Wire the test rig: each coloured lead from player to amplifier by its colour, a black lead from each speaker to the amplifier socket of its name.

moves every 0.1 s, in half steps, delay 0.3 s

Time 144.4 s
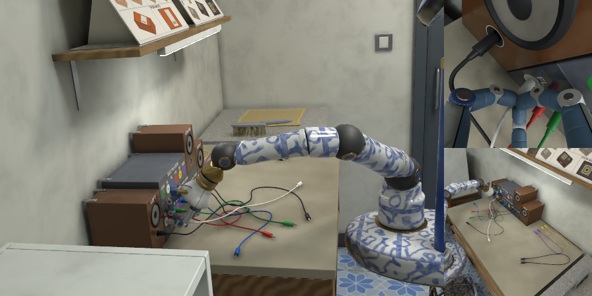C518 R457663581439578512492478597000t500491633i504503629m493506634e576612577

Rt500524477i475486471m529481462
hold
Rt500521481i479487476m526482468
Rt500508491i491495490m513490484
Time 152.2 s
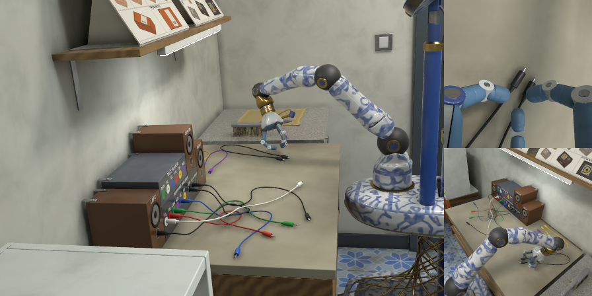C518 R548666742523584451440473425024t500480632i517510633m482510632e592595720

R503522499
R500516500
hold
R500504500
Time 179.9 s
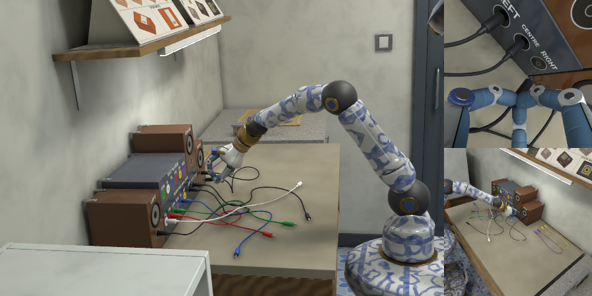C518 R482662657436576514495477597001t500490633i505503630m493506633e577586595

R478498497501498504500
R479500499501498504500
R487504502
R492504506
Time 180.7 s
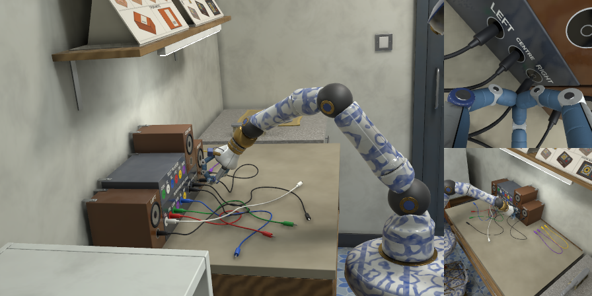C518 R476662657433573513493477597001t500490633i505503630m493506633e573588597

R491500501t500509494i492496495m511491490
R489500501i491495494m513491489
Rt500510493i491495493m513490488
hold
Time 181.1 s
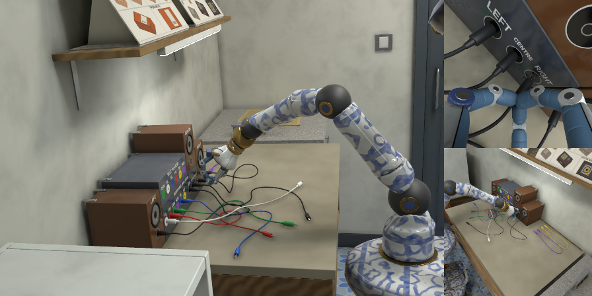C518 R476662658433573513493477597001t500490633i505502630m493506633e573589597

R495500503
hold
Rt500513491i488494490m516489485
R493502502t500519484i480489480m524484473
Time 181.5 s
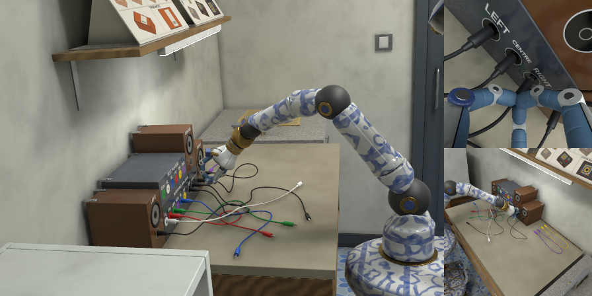C518 R475662658433573513493477597001t500490633i505502630m493506633e572589597

R491500501t500524479i476486472m528482465
R489502503m529482464
R489502503t500524478i476486472
R487502502m529481463
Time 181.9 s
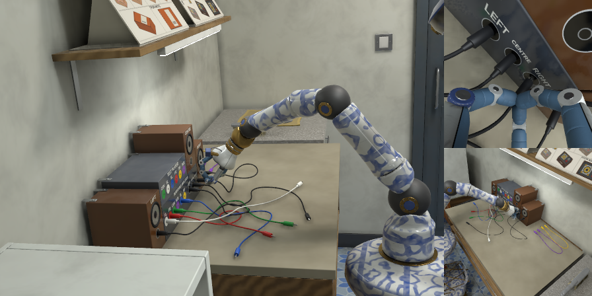C518 R475662658433573513493477597001t500490633i505502630m493506633e572589597

R486502504
R482504504
hold
R482504504
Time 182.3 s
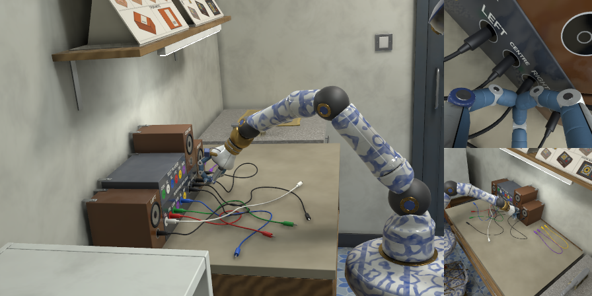C518 R474662658433574513493477597000t500491633i504503629m493507634e571590597

hold
R491504503
R497502501
R502500501
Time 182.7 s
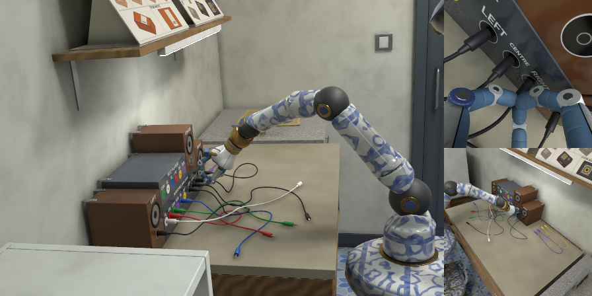C518 R474662658433574513493477597000t500491632i504502629m492506634e571590597

R504500499
hold
Rt500521481i478487476m527482468
Rt500518485i481489482m523483474
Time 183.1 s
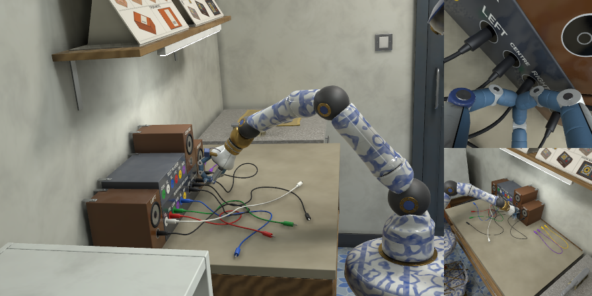C518 R474662658433573513493477597000t500491633i504503629m493507634e572590597

R500498500
hold
hold
Rm523484474
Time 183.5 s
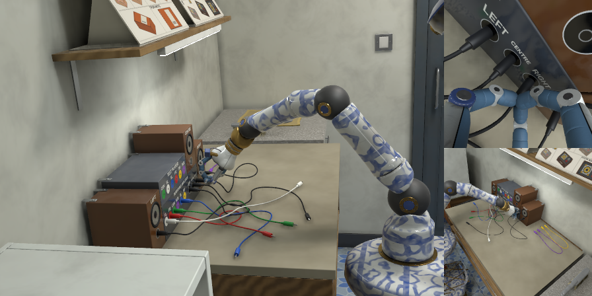C518 R474662658433573513493477597000t500491633i504503630m494507634e572589597

Rt500512490i488493488m516487482
Rt500499497i501501498m501496493
Rt500490501i511507502m490502498
Rt500489501i512508503m489503499
Rt500491501i511507503
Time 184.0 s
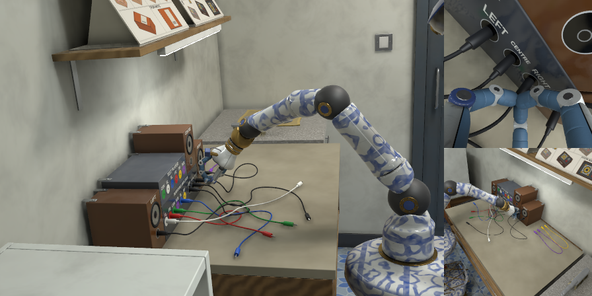C518 R474662658433573513493477597000t500491633i505503630m494507634e572589597

Rt500495500
Rt500497500
Rt500497500
R503500499
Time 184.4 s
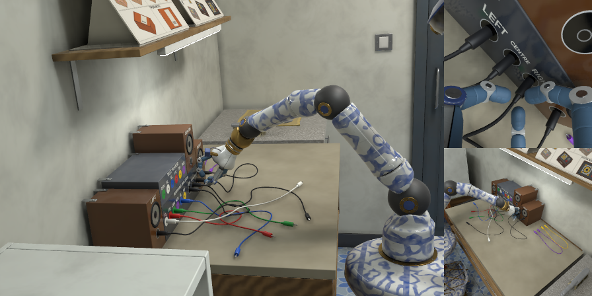C518 R474662658433573513493477597021t500481632i516509632m484510633e572589597

R507498498
R514494496t500498501
R518490496
R525480496t500499501
R527470494t500501500
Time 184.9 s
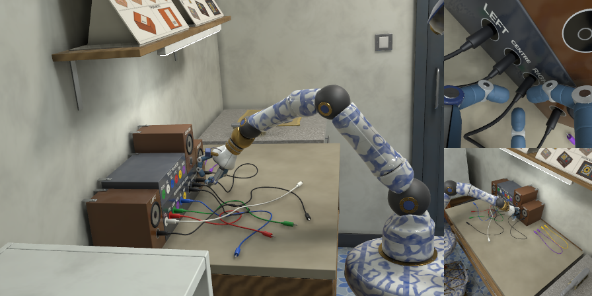C518 R475662658433573513493477597024t500480632i517510632m483510633e572589597

R525468494t500502500
R520474496
R513484498
hold
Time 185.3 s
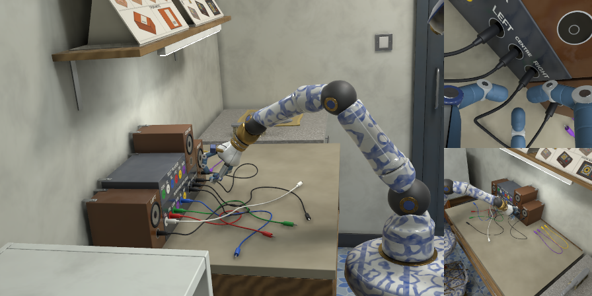C518 R480658657433573513493477597025t500478633i517510632m483510633e577586595

hold
hold
R512496489501498498500
R530494479501492498500
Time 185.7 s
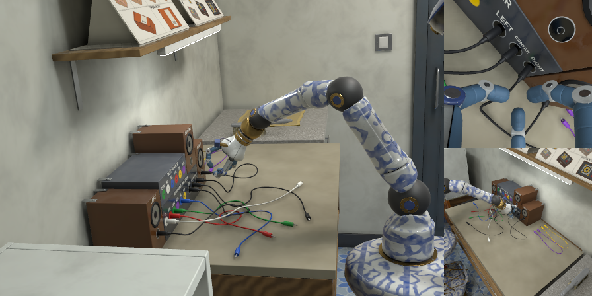C518 R483654656433573513493477597024t500480633i517510632m483510633e580584594

R554496463501472498500
R571500452501452496500
R576502449502442494500
R574502449503438492500
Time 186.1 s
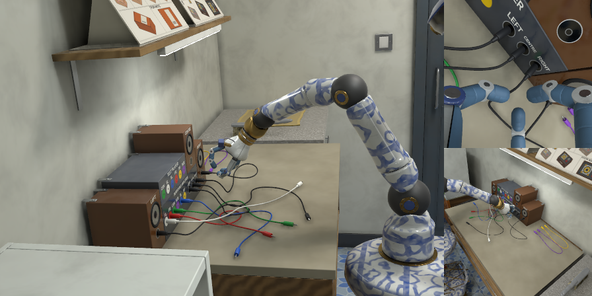C518 R487654653433574510488476596024t500480633i517510632m483510633e583582593

R566504453503434492500
R563504456502434494500
R560504459504436495500
R558502460504436495500
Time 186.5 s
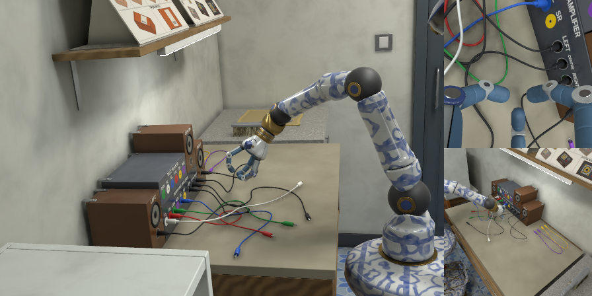C518 R503654641437576484449475582024t500480633i517510632m483510633e593578594

R556502460503434497500
R558504458505434497500
R559504456505434497500
R559504456505436497500
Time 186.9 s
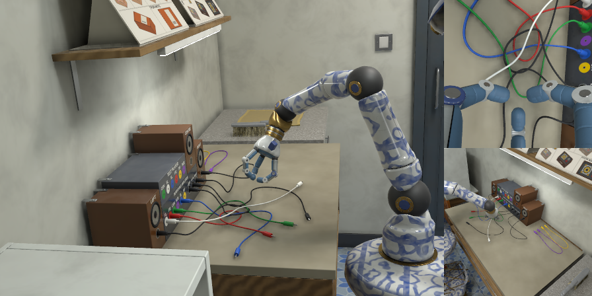C518 R516655631453579461417474549024t500480633i517510632m483510633e594578596

R559504454505436497500
R565504452506434500500
R568506449506434502500
R570512448504436501500
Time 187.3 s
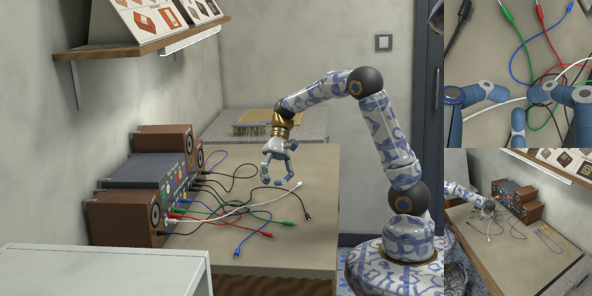C518 R529656622475581447404473505024t500480633i517510632m483510633e595578597

R565524450504446499500
R553534461503460499500
R539532473500476500500
R525522483500490500500
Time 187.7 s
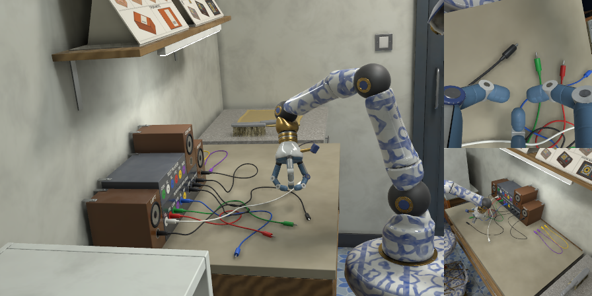C518 R545658611499583445412472460024t500480633i517510632m483510633e598576593

R511510491
hold
hold
hold
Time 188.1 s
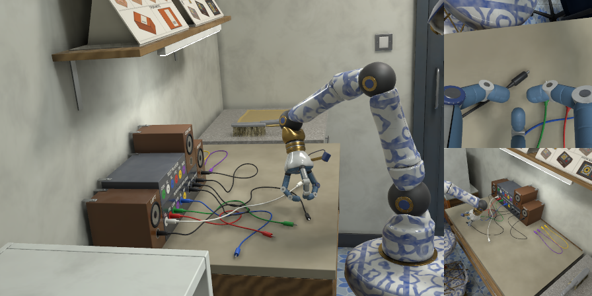C518 R552664605506584446419472448024t500480633i517510632m483510633e601575591

R500506494
R503514486
R502522482
R502528482
R503530486
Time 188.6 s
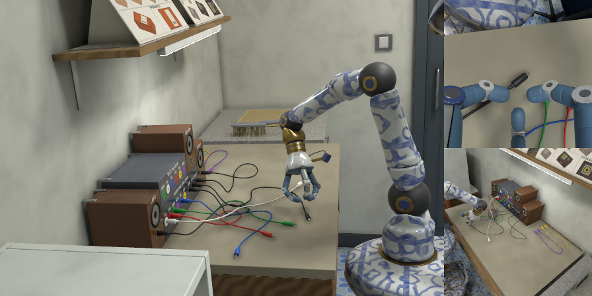C518 R552665605507584446419473448024t500480633i517510632m483510633e601575590

R503526492
R501522498
R500516500
hold
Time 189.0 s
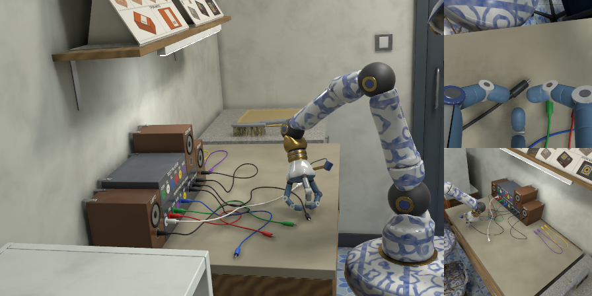C518 R553671601507584446419473448024t500480633i517510632m483510633e600575590

R500502500
hold
hold
R500502500
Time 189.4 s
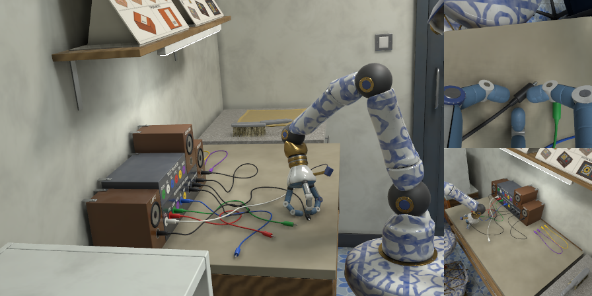C518 R553674601507584446419473448024t500480633i517510632m483510633e599576591

R498504499
R498504499500500500500
hold
Rt500499500
hold
Rt500502500i498499500m502498500
Rt500504500i496498500m504497500
hold
Rt500504500i496498500m504497500
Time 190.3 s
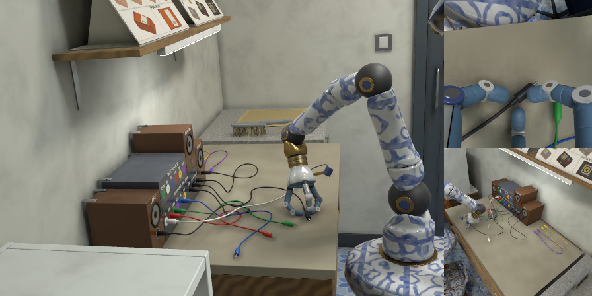C518 R552674601507584446419473448024t500480632i517510632m483510632e599576591

Rt500504501i496497500m504497500
Ri496497500m504497500
Rt500504500i501500500m504497500
Rt500505500i501501500m504497500
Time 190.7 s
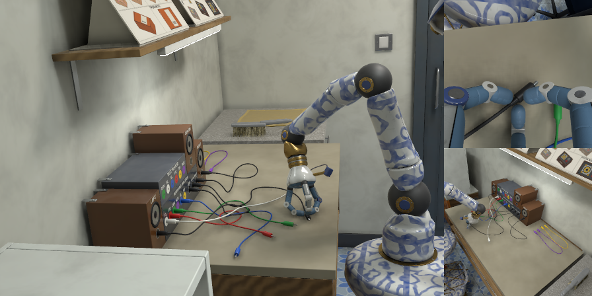C518 R552674601507584446419473448014t500485632i513508632m488507633e599576591

Rt500505500m501500500
Rt500501499i496498499m503498498
Rt500503497i493496497m506496495
hold
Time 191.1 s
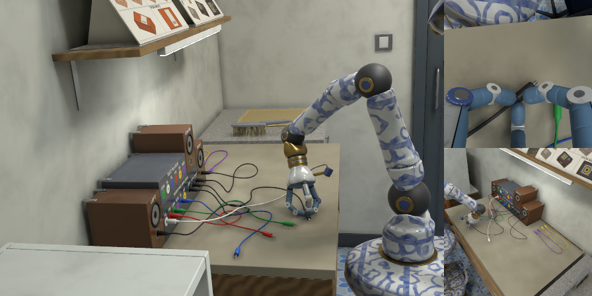C518 R552674601507584446419473448009t500489633i514508632m491505634e599576591

hold
Rm506496496
hold
hold
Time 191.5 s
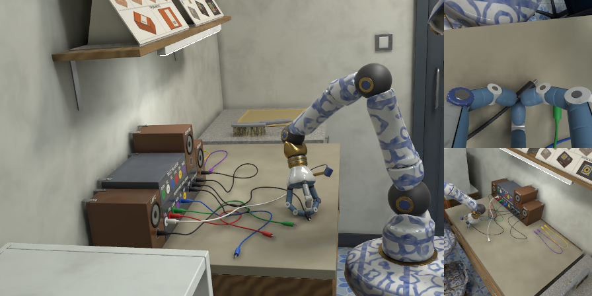C518 R552674601507584446419473448006t500489633i510506630m491506633e599576591

R501492498i499500501
R501478498t500504498i499499501m505496496
R500470500i498499500m506495495
R499466502t500505497i497499499m507495495
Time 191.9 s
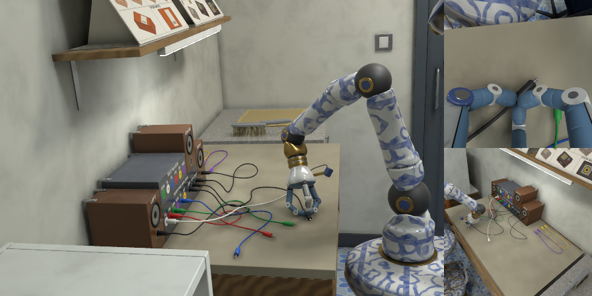C518 R552674601507584446419473448003t500490632i507504629m492506633e599576591

R500462500t500506497i496498499m508494494
R500460500t500506496i496498498m509493493
R498462499t500507495i495498497m510493492
R498468499
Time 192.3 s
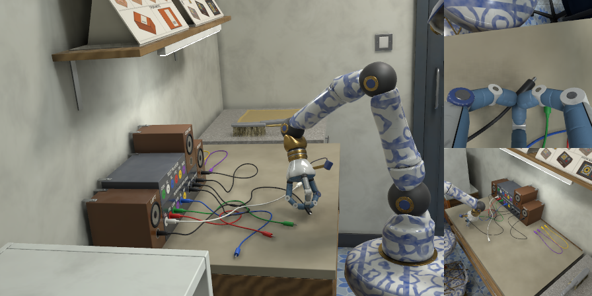C518 R552668601507584446419473448002t500490632i507503629m493506633e601575590

R500480500
hold
hold
hold
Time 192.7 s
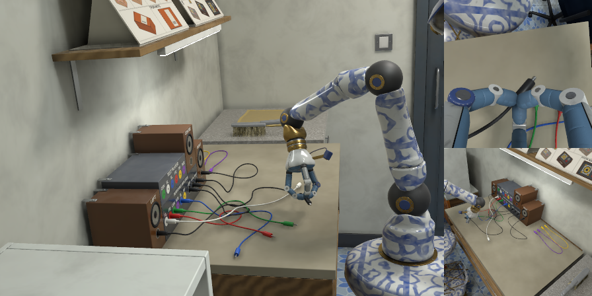C518 R552660601507584446419473448001t500490632i506503629m493506633e605574588

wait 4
R489486507500502500500
R477472518500508500500
R462450532498526499500
R447432544499546497500
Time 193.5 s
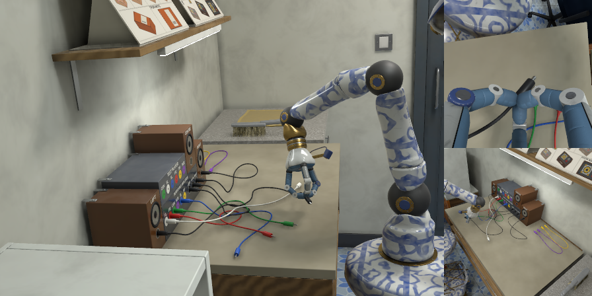C518 R552660601507584446419473448001t500491632i506503629m493506633e605574588

R442424548497560497500t500507495i494497496m510492491
R442426546496564499500t500508494m511491490
R445438545496564499500t500509494i492496495m512490489
R444448547496568499500t500510493i492496494m513490488
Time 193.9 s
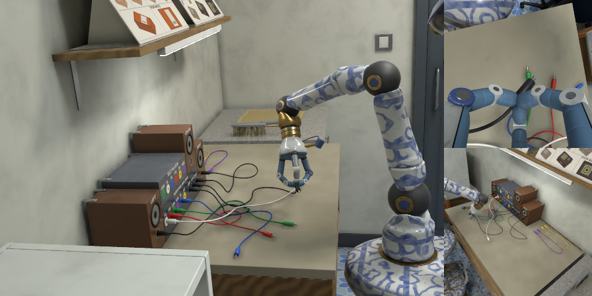C518 R545650607498584445411474463001t500491632i506503629m493506633e603574589

R442470548496566501500
R439486549496566501500
R435498550496566501500
R435500550497566503500
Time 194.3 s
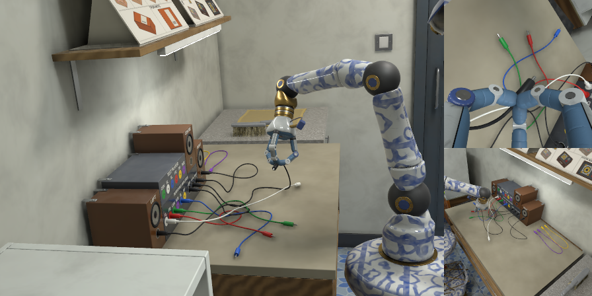C518 R532637617474583450403476510001t500491632i506503629m493506633e604574590

R433500549497566503500
R433500549497566503500
R427500547497566503500
R422500546499566504500
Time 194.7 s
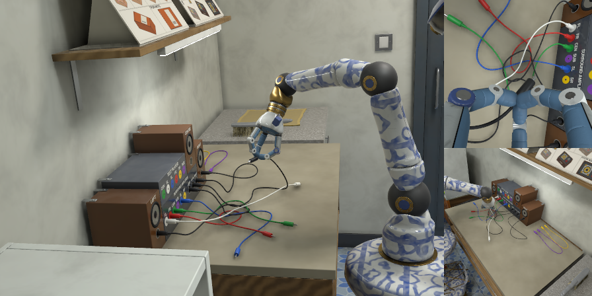C518 R518635628453581465419477554001t500491632i506503629m493506633e602575591

R413502545499566504500e460512493
R408506541499564504500e446518492
R411516533501552504500e441522493
R424526525501540504500
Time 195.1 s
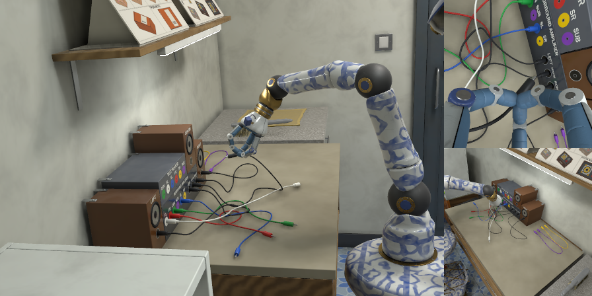C518 R502635639441580489453478586001t500491632i506503629m493506633e598576591

R447524514501522503500
R468518508
R486510504t500508494i493497495m511491490
Rt500507496i495498497m510492492
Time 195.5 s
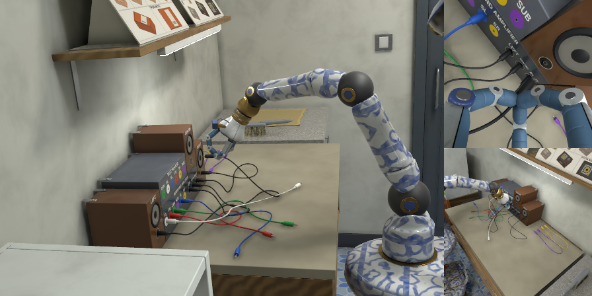C518 R483638647440579510490479597001t500491632i506503629m493506633e585581591

hold
hold
R496498501501500504500t500507495
R489498503502500507500
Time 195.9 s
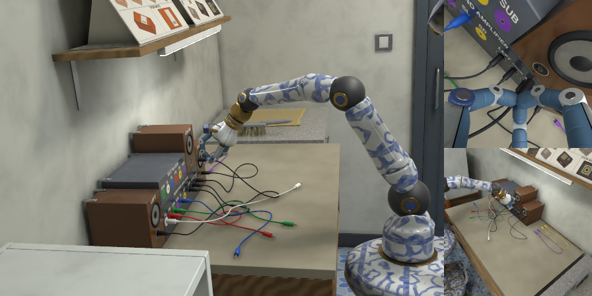C518 R479641648440579513493479597001t500491633i506503629m493506633e581583591

R488500504502498507500
R490502505
R492504504
R492506504
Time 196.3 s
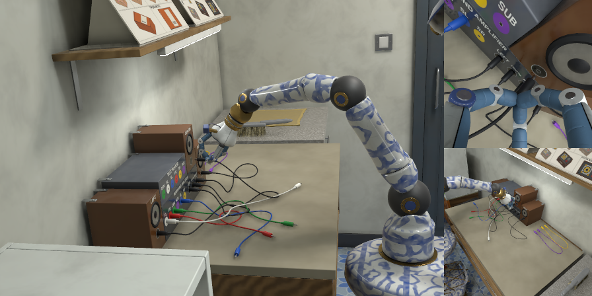C518 R478640648438577513493478597001t500491633i506503630m494507634e581583591

R494506504
R494506504
R495504503
R495500503
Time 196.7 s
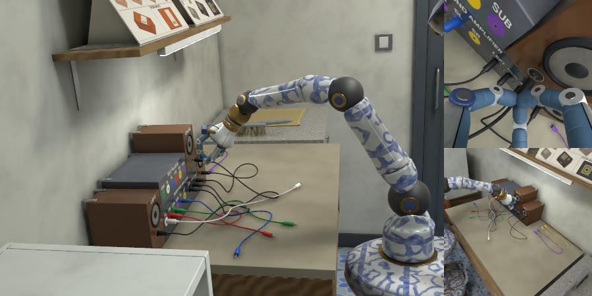C518 R476641649436576513493477597001t500491633i506503630m494507634e580584592

R493498502
R492498499t500508495i494497496m511491491
R494498500t500509494i493496495m512490490
Rt500510493i492496494m513490488
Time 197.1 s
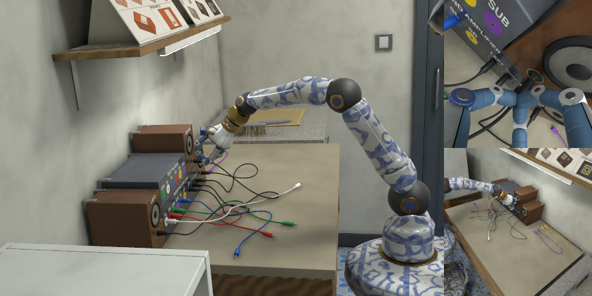C518 R475642650436576513493477597001t500491633i506503630m494507634e579584593

R496500501i491495494m514489488
Ri491495493
hold
R503500499
